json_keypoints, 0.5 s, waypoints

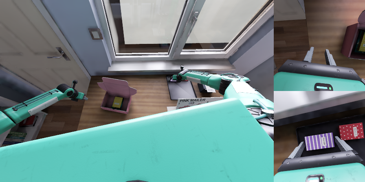R 639 -539 25, 40 -9 -91, -21 -98 0, 108. L 558 351 122, 18 -9 -98, -42 -91 0, 40. Base. Head -12 60. Camera 121 -14 863, 48 -10 -87, -21 -98 0
{"right": {"points": [591.0, -528.6, 134.6, 652.3, -476.2, 25.0, 625.0, -601.7, 25.0]}, "left": {"points": [535.9, 361.8, 239.9, 545.2, 324.1, 122.4, 570.6, 378.8, 122.4]}, "base": [0.0, 0.0, 0.000], "head": [-0.210, 1.049]}

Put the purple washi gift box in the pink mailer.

{"right": {"points": [591.1, -528.7, 134.7, 650.5, -485.7, 25.0, 627.1, -592.6, 25.1]}, "left": {"points": [535.7, 362.1, 239.9, 545.0, 324.3, 122.5, 570.4, 379.0, 122.4]}, "base": [0.3, 0.3, 0.001]}
